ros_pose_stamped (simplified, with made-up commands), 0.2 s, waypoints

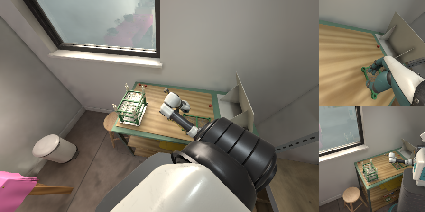R 296 -464 119, 2 1 -100, -22 -98 -1, 25, tips 15 27 125, 24 66 125, 7 67 126, -10 40 66, -21 39 59. Base. Head -40 52. Camera 48 -53 754, 48 -40 -78, -64 -77 0
pose: {position: {x: 0.2963, y: -0.4644, z: 0.1188}, orientation: {x: -0.994, y: 0.110, z: -0.008, w: 0.004}}
gripper: {position: 0.0245}
thumb: {thumb_x: 0.0147, thumb_y: 0.0269, thumb_z: 0.1246}
index: {index_x: 0.0240, index_y: 0.0660, index_z: 0.1254}
middle: {middle_x: 0.0068, middle_y: 0.0669, middle_z: 0.1257}
ring: {ring_x: -0.0098, ring_y: 0.0401, ring_z: 0.0658}
little: {little_x: -0.0214, little_y: 0.0393, little_z: 0.0594}
base: {forward: 0.0000, left: 0.0000, turn_left: 0.000}
head: {pan: -0.699, tilt: 0.899}

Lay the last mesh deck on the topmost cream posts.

pose: {position: {x: 0.2354, y: -0.4999, z: 0.0934}, orientation: {x: -0.964, y: 0.265, z: -0.006, w: 0.002}}
gripper: {position: 0.0241}
thumb: {thumb_x: 0.0145, thumb_y: 0.0270, thumb_z: 0.1246}
index: {index_x: 0.0240, index_y: 0.0661, index_z: 0.1254}
middle: {middle_x: 0.0068, middle_y: 0.0670, middle_z: 0.1256}
ring: {ring_x: -0.0099, ring_y: 0.0401, ring_z: 0.0652}
little: {little_x: -0.0209, little_y: 0.0396, little_z: 0.0585}
base: {forward: -0.0001, left: -0.0005, turn_left: -0.001}
head: {pan: -0.687, tilt: 0.897}
